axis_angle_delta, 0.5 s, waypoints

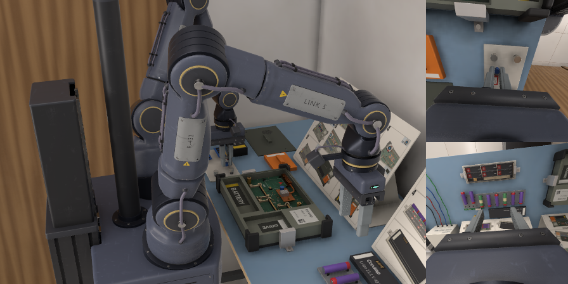R 376 -341 243, 0 0 -100, 0 100 0, 60. L 304 319 35, 0 -1 -100, -100 2 0, 11. Base. Camera -84 -1099 845, 21 87 -45, 97 -25 -3

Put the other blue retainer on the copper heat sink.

right position: -0.1 0.0 0.0
left position: 2.4 -5.7 7.0; rotation: 0.96 0.24 0.16 0.4; gripper: 0.0
base: 0.0 0.0 0.0
